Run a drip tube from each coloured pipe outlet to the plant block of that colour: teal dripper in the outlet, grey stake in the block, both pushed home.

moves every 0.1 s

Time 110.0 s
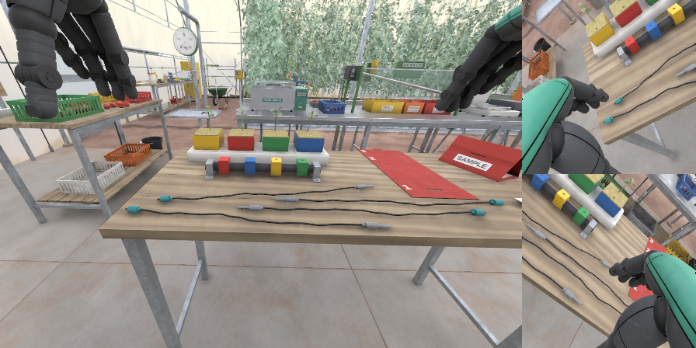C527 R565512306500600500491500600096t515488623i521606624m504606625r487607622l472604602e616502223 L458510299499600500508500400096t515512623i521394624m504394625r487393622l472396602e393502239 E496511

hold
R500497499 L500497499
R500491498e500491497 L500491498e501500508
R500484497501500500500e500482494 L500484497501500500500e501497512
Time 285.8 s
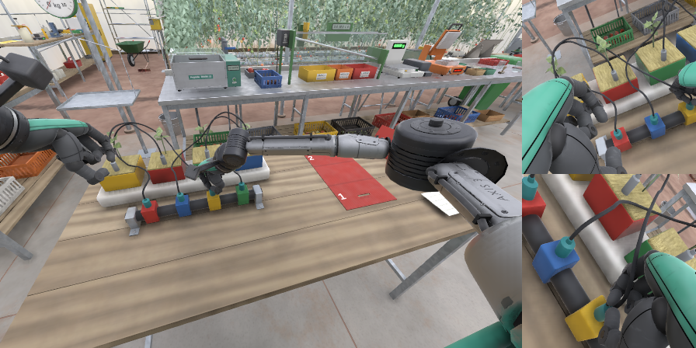C539 R464606351496600499427498569000t515539602i520553604m507545563r490543556l478542551e564544313 L429562319532594511529501404018t517476607i517431608m506456574r490460566l479461559e375532219 E484535

R502519501
R502513501
R502507501
R502501501
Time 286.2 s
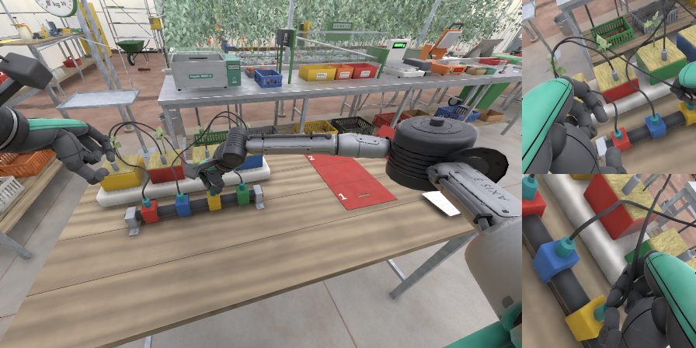C539 R464606350497600498427499569000t515539603i519553605m507545563r490543556l478542551e564544312 L429563319532594510529501404018t517476607i517431608m506456574r490460566l479461559e375532219 E484535

R502498501t504515494i502487494
R502498501t504513494i502489494
Rt504511496i502491496
Rt503507497i501493497
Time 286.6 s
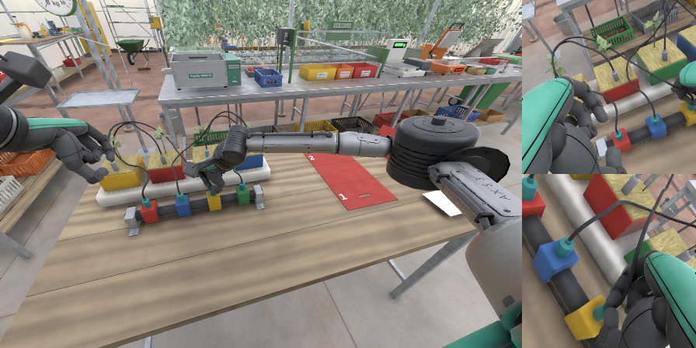C539 R465605350497600498427500569000t515539605i519553606m507545563r490543556l478542551e565544312 L429563319533594510529501404018t517476607i517431608m506456574r490460566l479461559e375532218 E484535

Rt503505498i501496498
Rt503504499i501497499
Rt502503500i499498500
Rt502502500m500500501r500499501l501500501
Rt502501500i500499500m500500502r500499502
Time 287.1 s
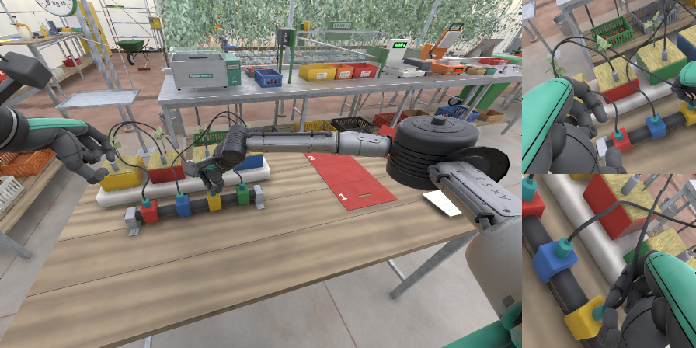C539 R465605350497600498427500569000t516538606i519554607m507545563r490543556l478542551e565544312 L430563319533594510529501404018t517476607i517431608m506456574r490460566l479461559e375532218 E484535

Rt501497500i499504500m500499505r500498504l500500503
Rt501490502i498511501m500500506l501497504
Rt501487502i498514501m500500506r500499507l500498504
Rt501488503i498514502r500499505
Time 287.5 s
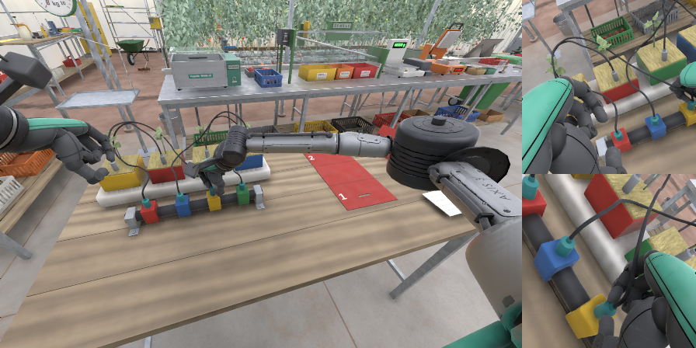C539 R465605350498600498428500569011t517528607i518564607m507544570r490541563l478539556e565544312 L429563319532594510529501404018t517476607i517431608m506456574r490460566l479461559e375532218 E484535

Rt500495500i498513502r500499504l500500502
Ri499503500m499499504r500500502
Rt500500499i500499500r500500502l500500502
Rm500500502
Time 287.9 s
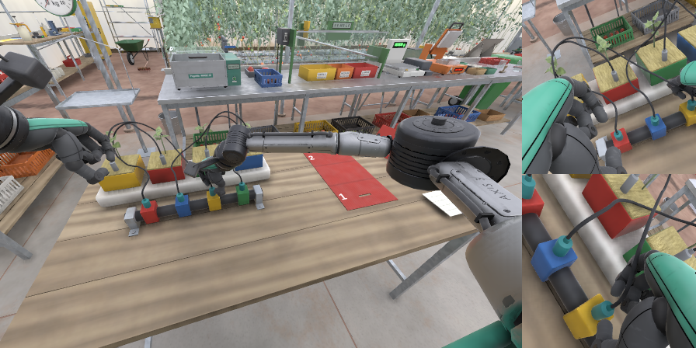C539 R465605350498600498428500569016t517525607i517569608m506543574r490540566l478539558e565544312 L429563319533594510529500404018t517476607i517431608m506456574r490460566l479461559e375532218 E484535

Rl500500502
Rl501500501
Rl501500501
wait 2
R500499500t500495500i500504500 L499496498
R500497500t499493500i499506500 L499493496
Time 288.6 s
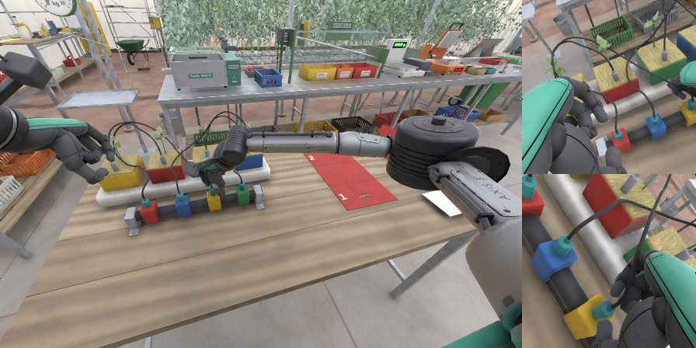C539 R465605350498600498427500569018t517524607i517570608m506544574r490540566l479539559e565544312 L429562319532594510529500404018t517476607i517431608m506456574r490460566l479461559e375532218 E484535

R500496500 L498489494
R501495500 L498488493
R502490501 L498487493
R503484503e503490500 L498487493
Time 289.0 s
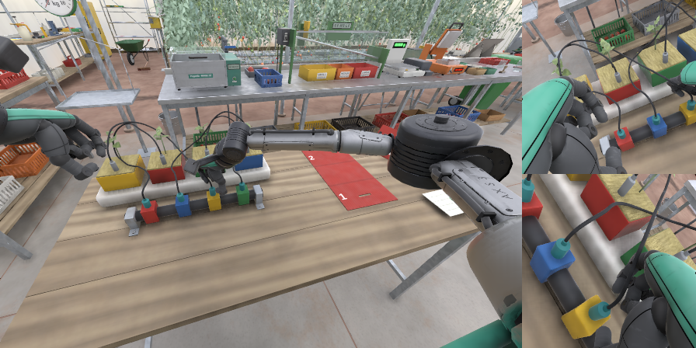C539 R465603351498600498427500569026t516518607i516575608m506544574r490540566l479539559e565543312 L429558316533594511529501404018t517476607i517431608m506456574r490460566l479461559e375531216 E484535

R508478508e506488499 L498486493
R512474512e509488498 L498486493
R515467510e510487498 L498486493
R514462505e512485497 L498488493
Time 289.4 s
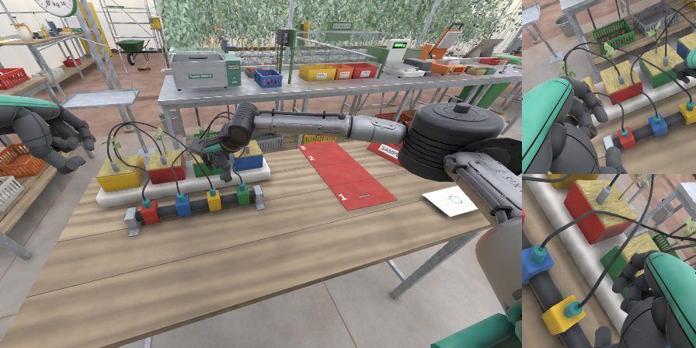C539 R469592354497600498428500569026t516518607i516575608m506544574r490540566l479539559e569538311 L427552314532594511529501404018t517476607i517431608m506456574r490460566l479461559e375530214 E484535

R511457496e510483497 L497487493
R507453488e510481496 L497486493
R505452483e507480496 L497486492
R504452482e507479495 L498486493
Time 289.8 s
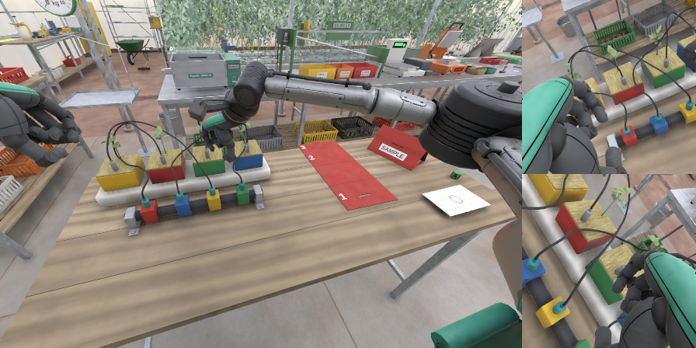C539 R473573351497600498427499569026t516518607i516575608m506544574r490540566l479539559e573530310 L426546311532594511529501404018t517476607i517431608m506456574r490460566l479461559e375529212 E484535

R505453483 L498486493
R505454484 L498488493
R504460485 L498489494
R503469489 L498491496
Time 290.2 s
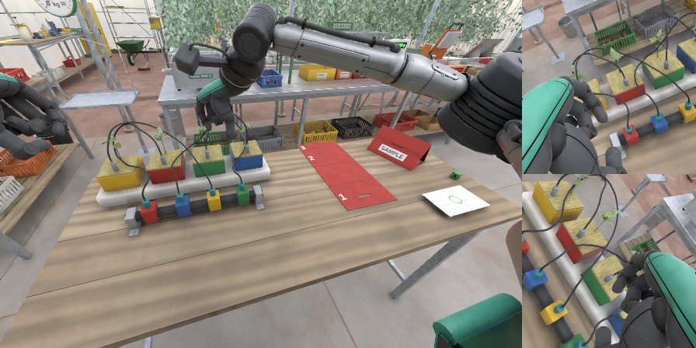C539 R475555344497600498427499569026t516518607i516575608m506544574r490540566l479539559e575523308 L425542308532594511529501404018t517476607i517431608m506456574r490460566l479461559e375528211 E484535

R501483494 L499495498
R500494498
hold
hold
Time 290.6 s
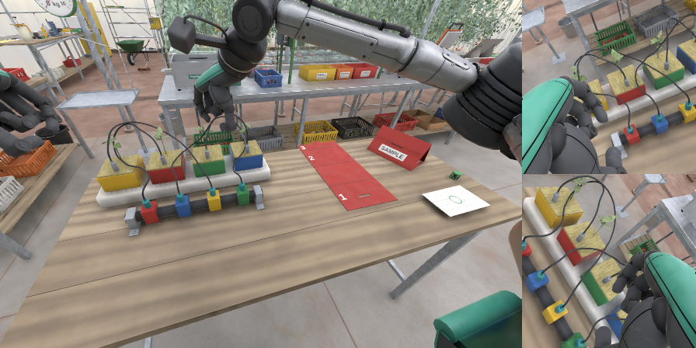C539 R475551342498600498427500569026t516518607i516575608m506544574r490540566l479539559e575521307 L425540308532594510529501404018t517476607i517431608m506456574r490460566l479461559e375528211 E484535

hold
hold
hold
hold
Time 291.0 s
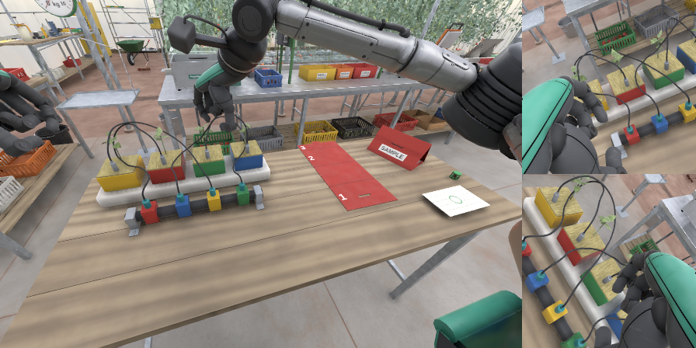C539 R475551342498600498427500569026t516518607i516575608m506544574r490540566l479539559e575521307 L425540308532594510529501404018t517476607i517431608m506456574r490460566l479461559e375528211 E484535

hold
hold
hold
hold
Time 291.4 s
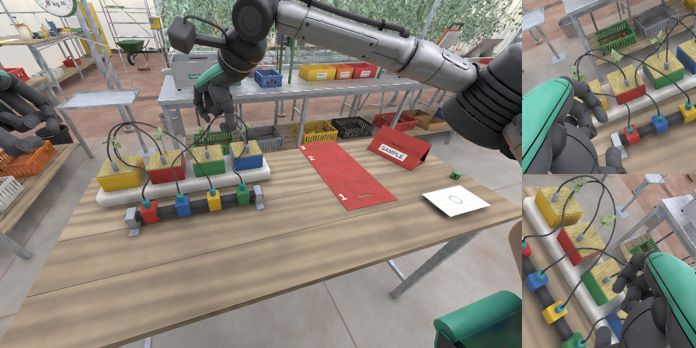C539 R475551342498600498427500569026t516518607i516575608m506544574r490540566l479539559e575521307 L425540308532594510529500404018t517476607i517431608m506456574r490460566l479461559e375528211 E484535

done
